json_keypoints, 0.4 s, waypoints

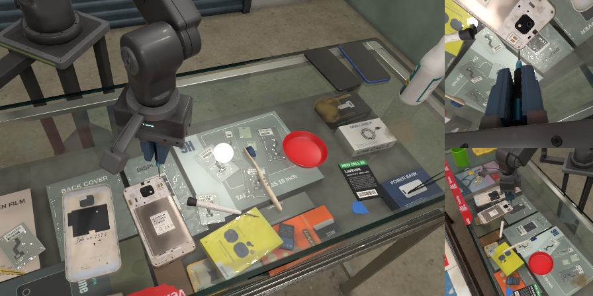R 429 -263 95, 1 0 -100, -98 -20 -1, 10. Camera 609 -551 537, -16 60 -79, 92 38 10
{"arm": {"points": [428.7, -262.9, 214.6, 444.1, -259.6, 94.7, 414.8, -265.7, 94.5]}}

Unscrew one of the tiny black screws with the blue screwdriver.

{"arm": {"points": [429.2, -262.8, 216.0, 437.0, -270.1, 96.0, 421.9, -255.4, 95.9]}}
